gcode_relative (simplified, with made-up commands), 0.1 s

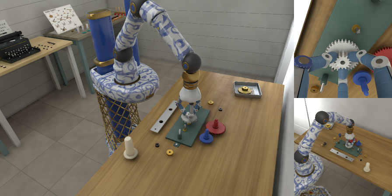R 545 20 908, 0 0 -100, 93 37 0, 21, tips 0 -19 145, 16 9 145, -16 9 145. Base. Camera 1027 -524 1504, -68 46 -57, 60 79 -8

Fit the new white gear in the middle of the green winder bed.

G91 G1 X0.6 Y0.2 Z-1.7 A-0.1 B-0.3 C0.0 S6.2
